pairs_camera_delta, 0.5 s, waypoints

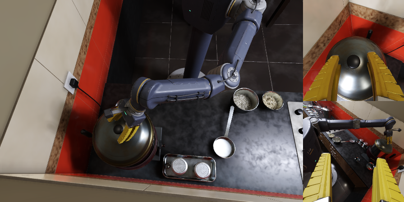R -44 -584 786, 50 85 16, -79 52 -33, 110. L -134 113 719, -51 58 63, -48 -80 35, 75. Camera 1157, -7 -37 -93

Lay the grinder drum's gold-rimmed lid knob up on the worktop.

L: position x=-3 y=+3 z=+4 rotation rx=-0.1 ry=-0.1 rz=+0.0 grip=-40
